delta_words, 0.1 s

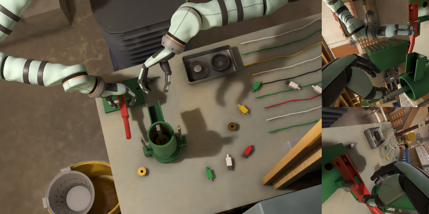R -234 1206 417, 9 94 -33, 97 0 26, 35, tips 13 16 104, 20 63 105, 5 63 105. L -106 1031 397, 4 54 -84, 100 2 6, 34, tips 13 -16 105, 20 -62 105, 5 -63 105. Base. Camera 1303, -9 94 32, 100 9 0

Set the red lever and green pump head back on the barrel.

R right 0 open 1t500500500i500500500m500500500 L left 11 down 20 away 56 tipaway 14 ccw 3 tipleft 1 open 1t500501501i500500500m500500501 B500500500
